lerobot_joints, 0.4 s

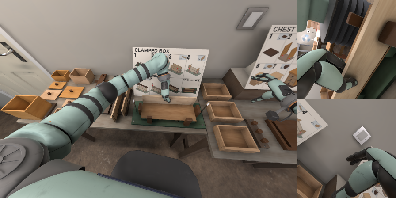R joints 1 68 10 127 50 -47 50, 492 -361 218, 57 8 -82, 81 11 58, 81, tips 13 -10 103, 18 89 104, 3 90 105. L joints 69 18 -45 64 142 -126 -81, 465 -17 91, 6 -39 -92, 99 13 1, 4, tips 14 -28 104, 19 -44 106, 4 -45 105. Torso joints 253. Base. Head 12 48. Camera 127 14 549, 56 14 -81, 21 -98 -3
{"right_j1.pos": 0.8, "right_j2.pos": 68.4, "right_j3.pos": 9.5, "right_j4.pos": 126.9, "right_j5.pos": 50.0, "right_j6.pos": -47.3, "right_j7.pos": 49.7, "right_grip.pos": 100, "right_thumb_x.pos": 12.6, "right_thumb_y.pos": -10.4, "right_thumb_z.pos": 103.3, "right_index_x.pos": 17.8, "right_index_y.pos": 89.1, "right_index_z.pos": 104.2, "right_middle_x.pos": 3.5, "right_middle_y.pos": 89.7, "right_middle_z.pos": 105.2, "left_j1.pos": 68.6, "left_j2.pos": 18.2, "left_j3.pos": -45.2, "left_j4.pos": 64.2, "left_j5.pos": 142.2, "left_j6.pos": -125.8, "left_j7.pos": -81.4, "left_grip.pos": 5, "left_thumb_x.pos": 14.0, "left_thumb_y.pos": -27.9, "left_thumb_z.pos": 104.4, "left_index_x.pos": 18.9, "left_index_y.pos": -44.4, "left_index_z.pos": 105.6, "left_middle_x.pos": 3.5, "left_middle_y.pos": -44.7, "left_middle_z.pos": 104.9, "t1.pos": 253.1, "forward.pos": 0.0, "left.pos": 0.0, "turn_left.pos": 0.0, "pan.pos": 12.1, "tilt.pos": 48.0}

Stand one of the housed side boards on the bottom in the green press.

{"right_j1.pos": 0.8, "right_j2.pos": 68.5, "right_j3.pos": 9.5, "right_j4.pos": 127.0, "right_j5.pos": 50.0, "right_j6.pos": -47.3, "right_j7.pos": 49.7, "right_grip.pos": 100, "right_thumb_x.pos": 12.6, "right_thumb_y.pos": -10.3, "right_thumb_z.pos": 103.3, "right_index_x.pos": 17.8, "right_index_y.pos": 89.0, "right_index_z.pos": 104.3, "right_middle_x.pos": 3.4, "right_middle_y.pos": 89.6, "right_middle_z.pos": 105.3, "left_j1.pos": 68.6, "left_j2.pos": 18.2, "left_j3.pos": -45.2, "left_j4.pos": 64.1, "left_j5.pos": 142.1, "left_j6.pos": -125.8, "left_j7.pos": -81.4, "left_grip.pos": 12, "left_thumb_x.pos": 13.6, "left_thumb_y.pos": -24.8, "left_thumb_z.pos": 104.6, "left_index_x.pos": 19.0, "left_index_y.pos": -47.4, "left_index_z.pos": 106.1, "left_middle_x.pos": 3.4, "left_middle_y.pos": -47.9, "left_middle_z.pos": 105.5, "t1.pos": 253.0, "forward.pos": 0.1, "left.pos": -0.1, "turn_left.pos": 0.0, "pan.pos": 12.0, "tilt.pos": 48.0}
